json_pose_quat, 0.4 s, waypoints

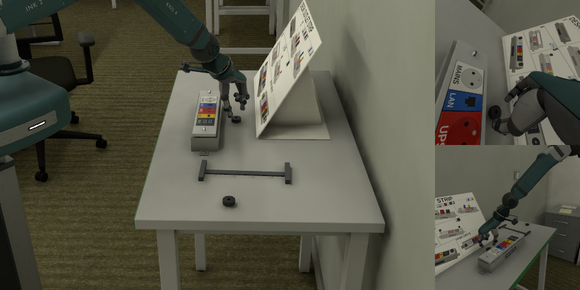R 129 705 890, 14 1 -99, -7 100 0, 25, tips 15 19 124, 15 75 125, 6 44 74. Base. Camera 1036 -334 1536, -60 64 -48, 73 68 -2
{"arm": {"position": [0.129, 0.705, 0.890], "rotation": [0.069, -0.037, 0.997, 0.000], "gripper": 0.025, "thumb": [0.015, 0.019, 0.124], "index": [0.015, 0.075, 0.125], "middle": [0.006, 0.044, 0.074]}, "base": [0.000, 0.000, 0.000]}

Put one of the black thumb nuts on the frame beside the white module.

{"arm": {"position": [0.128, 0.706, 0.866], "rotation": [0.069, -0.037, 0.997, 0.001], "index": [0.016, 0.075, 0.125], "middle": [0.006, 0.043, 0.074]}}
